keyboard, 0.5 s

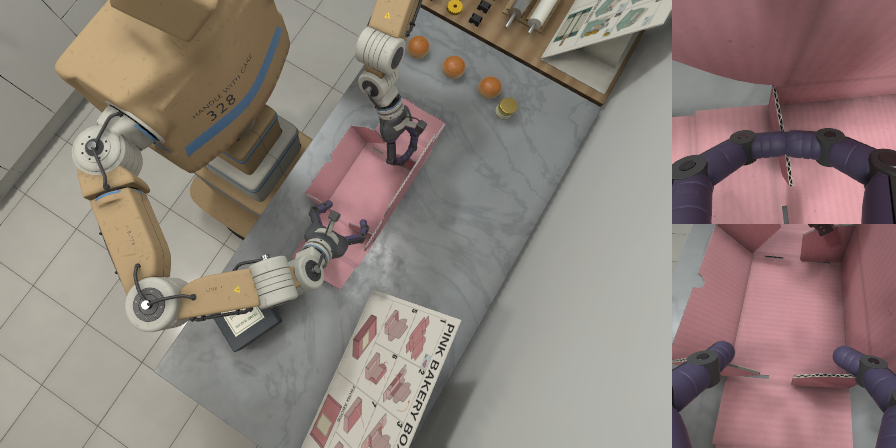R 21 955 205, 37 68 64, 87 -1 -49, 71, tips 0 -44 145, 0 44 146. L 176 1002 354, 37 81 -45, -62 -15 -77, 0, tips 0 7 128, 0 -3 129. Base. Camera 1068, 0 98 19, 100 0 0

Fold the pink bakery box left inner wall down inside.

R> a26 f58 s36 i6 e4 l3
